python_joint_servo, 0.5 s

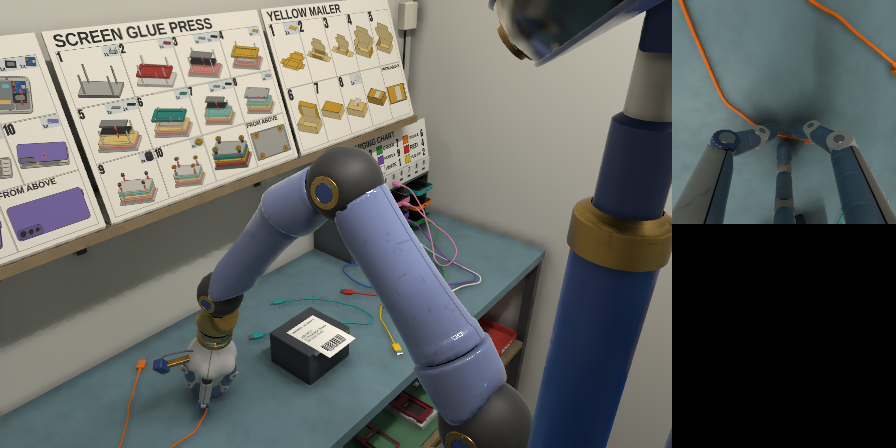R joints 2 35 9 108 -9 23 60, 565 58 17, 24 5 -97, 67 -73 13, 17, tips 0 -16 146, 15 9 146, -14 9 146. Torso joints 460. Base. Camera -123 492 759, 58 -68 -45, -76 -65 0
arm.servo_j([0.029, 0.612, 0.163, 1.887, -0.161, 0.403, 1.042])
arm.gripper.move(0.017)
arm.move_thumb(0.000, -0.016, 0.146)
arm.move_index(0.015, 0.009, 0.146)
arm.move_middle(-0.014, 0.009, 0.146)
torso.move(0.460)
base.move(0.000, 0.000, 0.000)

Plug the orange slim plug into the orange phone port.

arm.servo_j([0.013, 0.606, 0.151, 1.816, -0.138, 0.517, 1.075])
arm.gripper.move(0.022)
arm.move_thumb(0.000, -0.021, 0.147)
arm.move_middle(-0.015, 0.009, 0.146)
